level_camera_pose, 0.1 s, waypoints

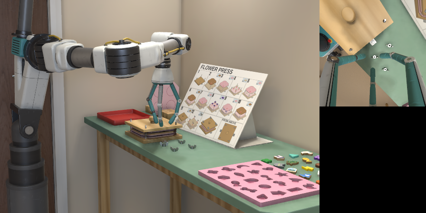R 12 429 1893, 1 100 0, 76 0 -65, 46, tips 0 -29 200, 25 15 199, -25 15 199. Base. Camera 518, 0 19 98, 100 0 0
R503607723501600500576500435046t500500500i500500500m500500500 B500500500

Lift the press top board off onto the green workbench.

R495603753500600500551500414049t500498500i502501500m498501500
